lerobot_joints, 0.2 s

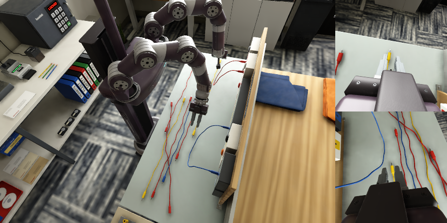R joints -32 57 28 83 133 -49 -15, 388 -129 80, -2 -66 -75, -100 1 1, 23. L joints 19 57 24 95 75 -39 -6, 398 449 77, 1 64 -77, 100 -1 1, 23. Torso joints 865. Base. Camera 537 -629 1031, -29 47 -84, 92 36 -12
{"right_j1.pos": -32.0, "right_j2.pos": 57.1, "right_j3.pos": 27.6, "right_j4.pos": 82.5, "right_j5.pos": 133.3, "right_j6.pos": -49.3, "right_j7.pos": -14.8, "right_grip.pos": 24, "left_j1.pos": 19.0, "left_j2.pos": 57.0, "left_j3.pos": 23.6, "left_j4.pos": 94.7, "left_j5.pos": 75.2, "left_j6.pos": -38.7, "left_j7.pos": -6.3, "left_grip.pos": 24, "t1.pos": 864.6, "forward.pos": 0.0, "left.pos": 0.0, "turn_left.pos": 0.0}

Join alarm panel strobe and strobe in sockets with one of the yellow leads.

{"right_j1.pos": -31.9, "right_j2.pos": 58.5, "right_j3.pos": 27.6, "right_j4.pos": 81.4, "right_j5.pos": 133.0, "right_j6.pos": -49.1, "right_j7.pos": -14.5, "right_grip.pos": 24, "left_j1.pos": 19.4, "left_j2.pos": 58.4, "left_j3.pos": 23.7, "left_j4.pos": 93.3, "left_j5.pos": 74.5, "left_j6.pos": -38.8, "left_j7.pos": -5.9, "left_grip.pos": 24, "t1.pos": 864.6, "forward.pos": 0.1, "left.pos": 0.0, "turn_left.pos": 0.0}
